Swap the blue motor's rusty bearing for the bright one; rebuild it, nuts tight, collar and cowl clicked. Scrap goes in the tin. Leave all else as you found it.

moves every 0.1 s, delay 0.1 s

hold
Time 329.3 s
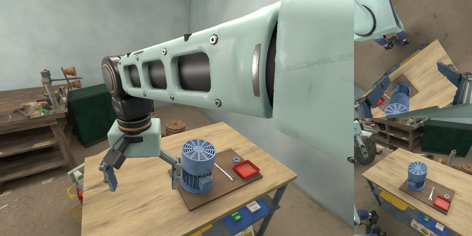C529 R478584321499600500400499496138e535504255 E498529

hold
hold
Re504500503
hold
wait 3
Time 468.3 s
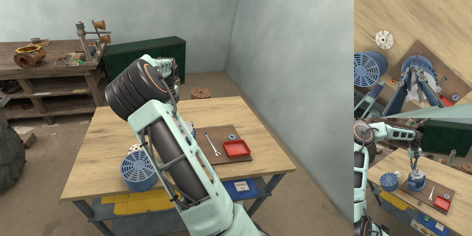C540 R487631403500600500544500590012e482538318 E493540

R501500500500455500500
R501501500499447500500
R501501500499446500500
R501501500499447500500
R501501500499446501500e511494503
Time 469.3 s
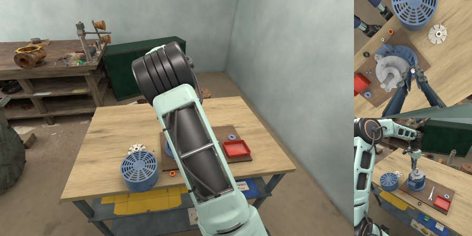C540 R488631403500600501400500509012e495531321 E493540

R500501500499447500500
R500501500499446500500
R500501500499446501500e511499504
R500501500499446501500
R500501500499446500500
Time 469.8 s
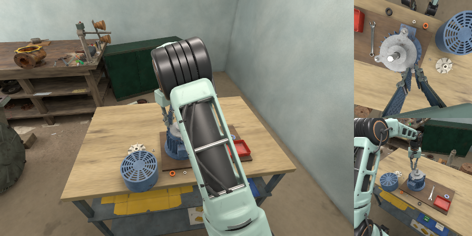C540 R488630403500600501431500427012e501529322 E493540

R500501500499446500500
R500501500499447500500
R499501499499447501500
R499502499499446501500
R499502499499446500500
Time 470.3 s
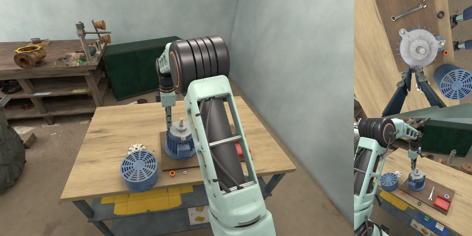C540 R488630403500600501535500406012e510528324 E493540

R499502499499447500500e510501504
R499502499499446501500
R499502499499446501500
R499502499498447501500
R499502499498451501515
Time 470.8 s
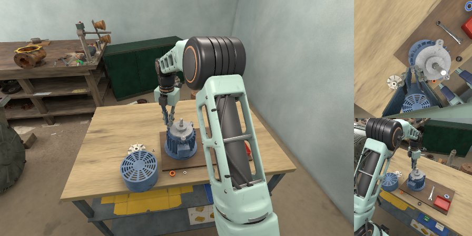C540 R488630403500600501598500479012e516528327 E493540

R499502499499469500510
hold
hold
R500499500500504501500
R500499500500522501500e492498497
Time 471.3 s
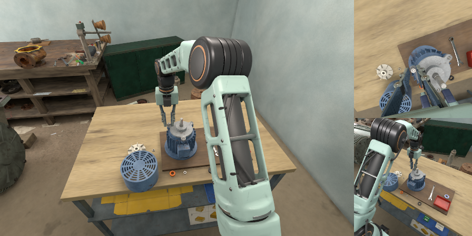C540 R488631403500600500600500505022e518529327 E493540

R500500500500543500500
R500500500500552499500
R501500501500554499500
R501499501501554499500
R500500500501554499500
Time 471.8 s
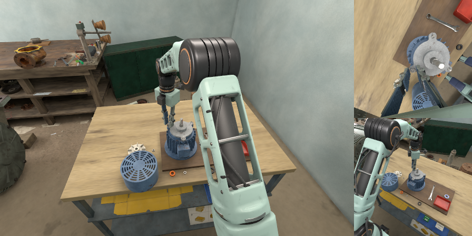C540 R488631403500600500565500424022e512528325 E493540

R500500499501554500500
R500500500500553500500
R500500500500554499500
R500501500500554499500
R500500500500554500500e485502496
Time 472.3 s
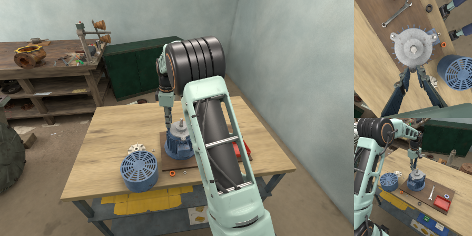C540 R488631403500600500471500404022e505528323 E493540

R500500500501554500500
R500500500501554499500
R500500500500553499500
R500500500500554500500
R500500500501553500500
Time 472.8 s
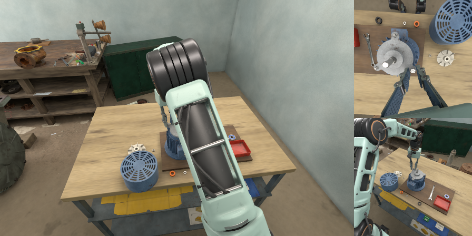C540 R488631403500600500403500474022e498530321 E493540

R501500500501554499500
R500500500500554499500
R500500500500553500500e484507497
R500500500501554500500
R500499500501554500500
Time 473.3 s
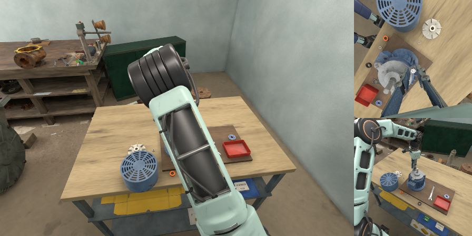C540 R488631403500600500426500568022e490533320 E493540

R500500500500554499500
R501500500500554499500
R499500501501554500500
R500500500501554500500
R500500500500549500500
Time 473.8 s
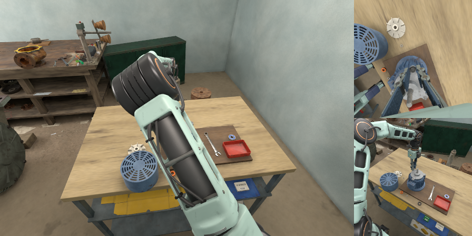C540 R488631403500600500518500598022e484537319 E493540

R500500500500531500500e490508499
R500500500500511500500
hold
R500500500500500499478
hold
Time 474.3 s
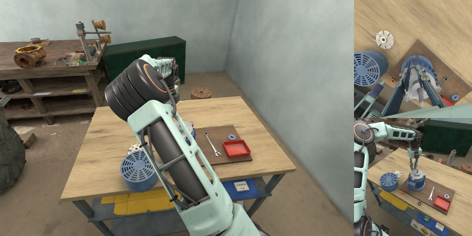C540 R488631403500600500545500590021e481539318 E493540

R500500500
hold
hold
hold
hold
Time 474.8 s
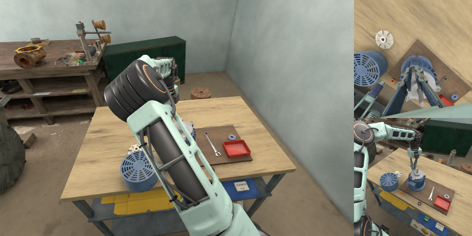C540 R488631403500600500544500590012e481539318 E493540

hold
R500500500500478501500
R500500500500455501500
R500500500499447501500
R500501500499446500500
R500501500499446501500
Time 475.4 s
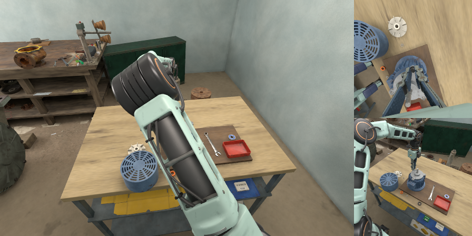C540 R488630403500600500483500599012e485536319 E493540

R500501500499447501500
R500501500499447500500e511495502
R500501500499446500500
R500501500499446501500
R500501500499446501500
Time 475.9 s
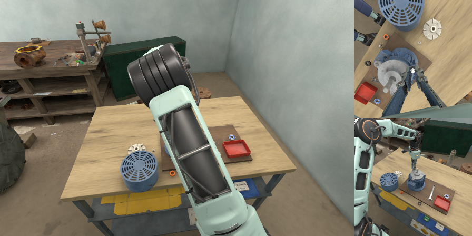C540 R488630403500600501404500529012e494531320 E493540

R500501500499446500500
R500501500499447500500
R500501500499446501500e511498504
R500501499499446501500
R500501499499447500500
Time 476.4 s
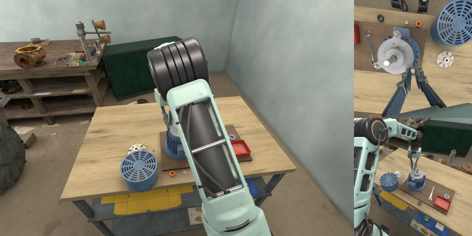C540 R488630403500600501424500435012e501529322 E493540

R500501499499446500500
R500501500499446500500
R500501500499446500500
R500501500499446500500
R500501499499447501500
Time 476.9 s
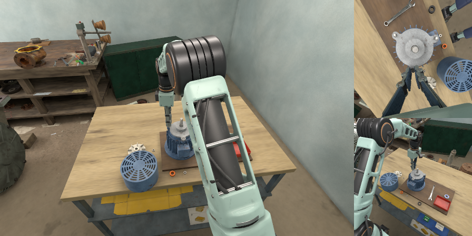C540 R488630403500600501515501401012e508528324 E493540

R500501499499447501500e510500504
R499501500499447500500
R499501500499445500500
R499501500499446501500
R499501500499447501500
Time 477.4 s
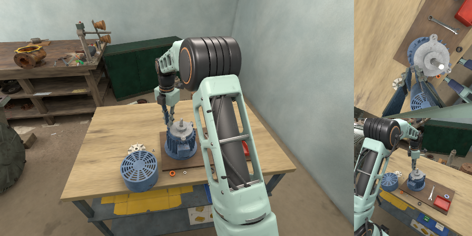C540 R488630403500600500592500460012e514528326 E493540

R499501500499450501514
R499501500499469501510
hold
R500500500500499500500
R500500500500504500500
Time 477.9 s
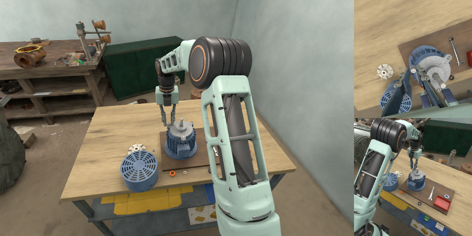C540 R488630403500600500600500507022e518529327 E493540

R500500500500522500500
R500500500501542500500
R500499500501552499500
R500500500500554499500e484500496
R500500500500554500500
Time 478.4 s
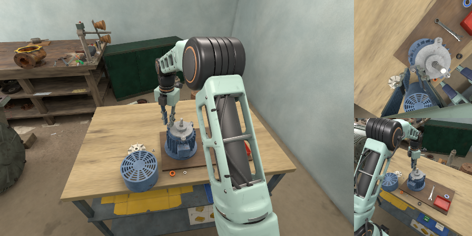C540 R488630403500600500579500439022e513528326 E493540

R500500500500554500500
R501500500500554499500
R501501500500554499500
R500500500501553499500
R500499500501554499500
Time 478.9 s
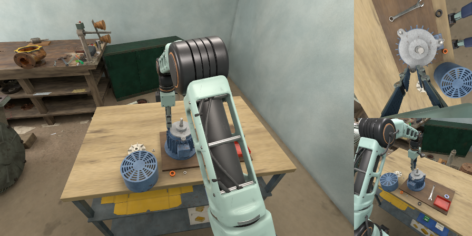C540 R488630403500600500490500400022e507528324 E493540

R500500500500554500500e484502496
R500501500500554500500
R500500500500553499500
R500499500501553499500
R500500500501553500500
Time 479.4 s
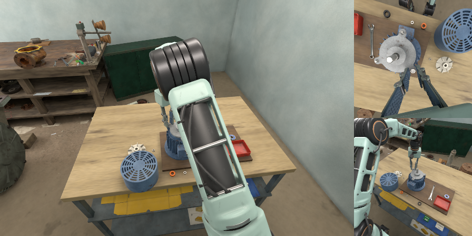C540 R488630403500600500410500456022e499530322 E493540

R500500500500553500500
R501500500500553499500
R500500500501554499500
R499500500501554500500
R500500500500554500500e485508497
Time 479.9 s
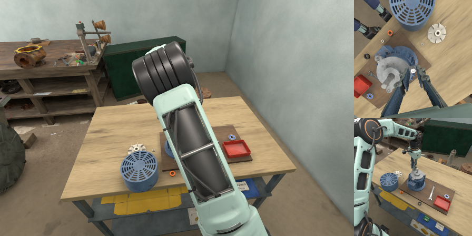C540 R487630403500600500414500552022e493532320 E493540

R501500501500553499500
R500500500501553499500
R500500500501554500500
R500500500501553500500
R500500500500553500500
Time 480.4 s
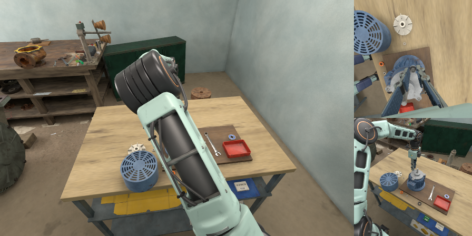C540 R488630403500600500498500600022e485536319 E493540

R500500500500549500500e486510498
R500500500500532499500
hold
R500500500
R501500500501500500478
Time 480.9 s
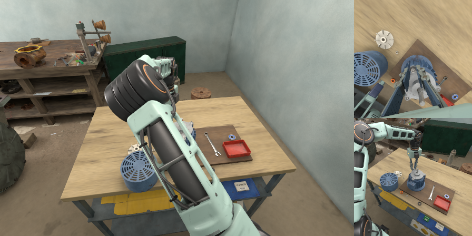C540 R488630403500600500544500590022e481539318 E493540

hold
hold
hold
hold
hold
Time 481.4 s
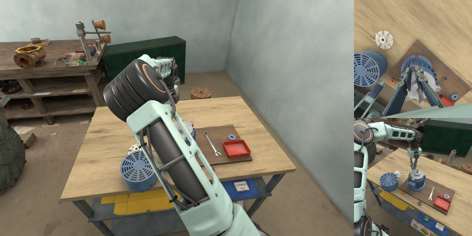C540 R488630403500600500545500589012e481538318 E493540

R500500500499496500500
R500500500499477500500
R500500500499456500500
R500500500499446501500
R500500500499445501500
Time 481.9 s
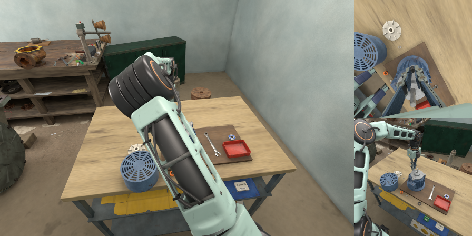C540 R488630403501600500492500600012e485536319 E493540

R500500500499445501500
R500500500499445501500
R500500500499444501500e512495503
R500500500499445500500
R500500499499445500500
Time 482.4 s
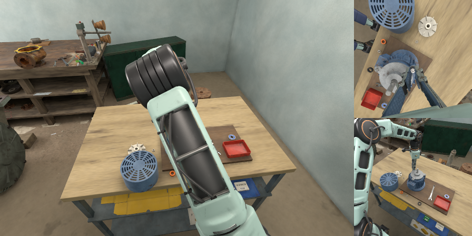C540 R488630403500600501410500543012e492532320 E493540

R500500499499445500500
R500501499499446500500
R500501499498445501500
R500501499498444500500
R500501499499444500500
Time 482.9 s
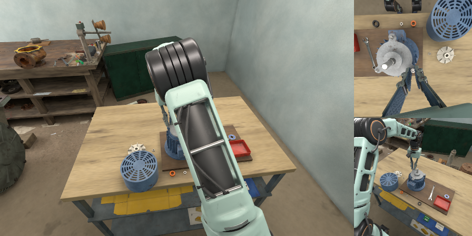C540 R488630403500600500417500445012e500529322 E493540

R500501499499445501500e511498503
R500501499499445501500
R500501499499445500500
R500501499499444500500
R500501499499444501500
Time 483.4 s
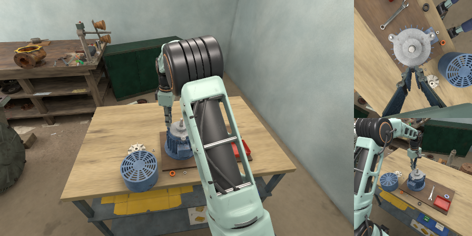C540 R488630403500600501505501400012e507528323 E493540

R500501500499445501500
R500501500499445500500
R500501500499449500500e509501504
R500498500499468500500
R499496500500489500500
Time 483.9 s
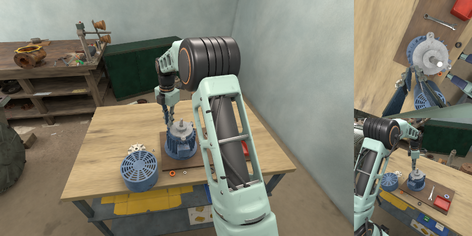C540 R488630403500600500581500441012e513528325 E493540

R500496500500498500500
hold
hold
hold
R500495500
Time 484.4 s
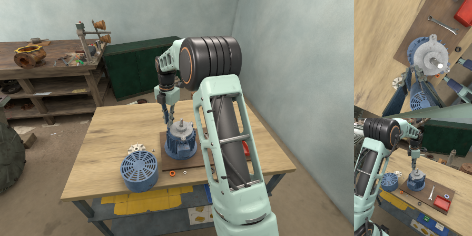C540 R488629403500600500582500443012e513528325 E493540

R498490500500503500500
R489484501500517500500
R478484501500533500500
R469494501501543499500
R466509501501548499500
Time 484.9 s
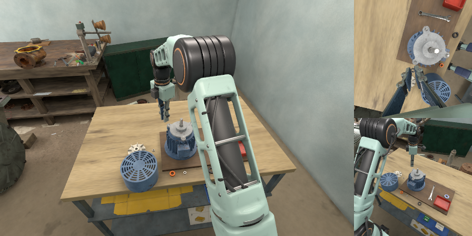C540 R479623403500600500551500414012e507528324 E493540

R470524501500549500500
R477533501501550500500
R483538500501550500500
R487539500501550500500e476518503
R491541500501550500500
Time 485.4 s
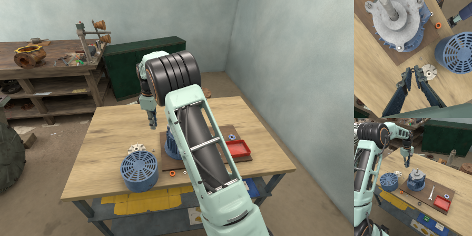C540 R467640403500600499461500408012e494538327 E493540

R493542500501550500500
R495542500501549500500
R497541500501548500500
R499537500501543499500
R500530500501533499500
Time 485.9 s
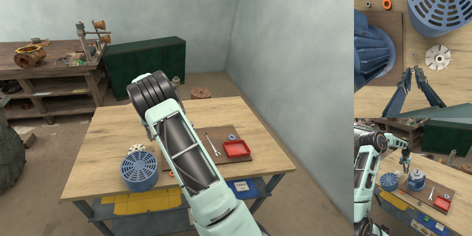C540 R465662403500600499404500472012e484550329 E493540

R500522500501519500500
R500516500
R500508500
R500503499500500500500
hold
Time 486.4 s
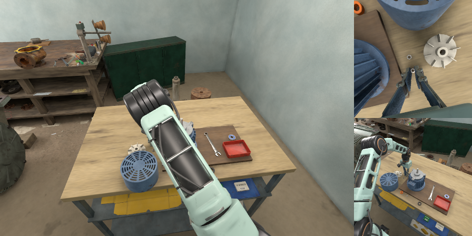C540 R465670403500600500401500489012e483554331 E493540

hold
R500500500500500500514
R500500500500500500512
hold
R499501500
R499500500
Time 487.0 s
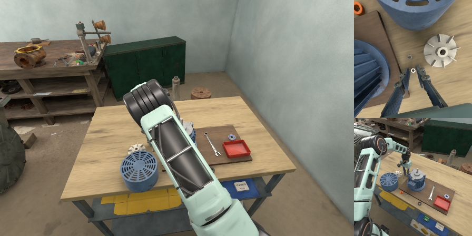C540 R465669403500600500401500489024e482554330 E493540

R499495500
R500487500500500500540
R501471500500500500540
R502458500500500500540
R504451500500500500534
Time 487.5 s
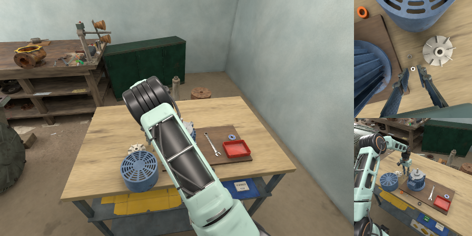C540 R465661403500600501401500489041e484547327 E493540

R507451499e506478488
R510451499
R512451499
R516453498
R519455497
